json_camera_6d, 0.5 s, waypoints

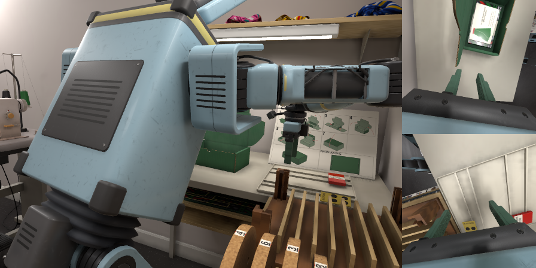R 303 76 900, -4 98 20, 48 -15 86, 89. L -57 -122 1286, 12 99 6, -52 11 -84, 35. Base. Camera 335, 5 -98 -17
{"right": {"position": [0.303, 0.076, 0.900], "rotation": [-0.875, -0.127, 0.467, 0.483, -0.154, 0.862], "gripper": 0.089}, "left": {"position": [-0.057, -0.122, 1.286], "rotation": [0.844, -0.067, -0.533, -0.524, 0.115, -0.844], "gripper": 0.035}, "base": [0.000, 0.000, 0.000]}

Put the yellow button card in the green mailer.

{"right": {"position": [0.400, 0.138, 0.826], "rotation": [-0.885, -0.129, 0.448, 0.464, -0.136, 0.876], "gripper": 0.080}, "left": {"position": [-0.057, -0.123, 1.286], "rotation": [0.844, -0.066, -0.533, -0.524, 0.115, -0.844], "gripper": 0.035}, "base": [0.000, 0.000, 0.000]}
